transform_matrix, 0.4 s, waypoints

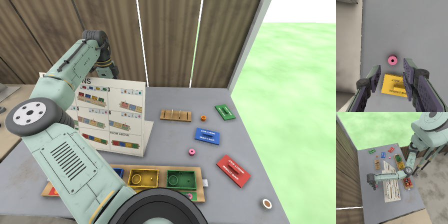R 832 161 103, 0 -1 -100, 98 -20 0, 39. Base. Camera 235 -14 523, 69 -12 -72, -17 -98 0
matrix: 0.198 0.980 -0.004 0.832 0.980 -0.198 -0.006 0.161 -0.007 -0.003 -1.000 0.103; gripper: 0.039
base: 0.000 0.000 0.000

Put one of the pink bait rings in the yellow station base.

matrix: 0.204 0.979 0.002 0.834 0.979 -0.204 -0.001 0.159 0.000 0.002 -1.000 0.033
